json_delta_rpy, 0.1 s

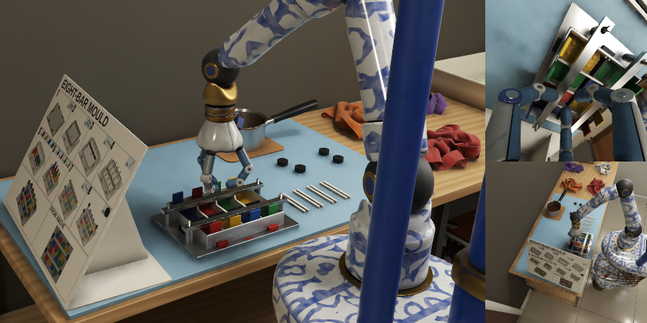R 435 98 76, -6 3 -100, -100 -2 6, 26, tips 0 -21 133, 18 11 132, -18 10 133. Base. Camera -595 789 701, 74 -53 -41, -57 -82 4

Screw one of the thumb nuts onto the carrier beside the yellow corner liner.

{"arm": {"position": {"x": 0.2, "y": 0.3, "z": 12.1}}}
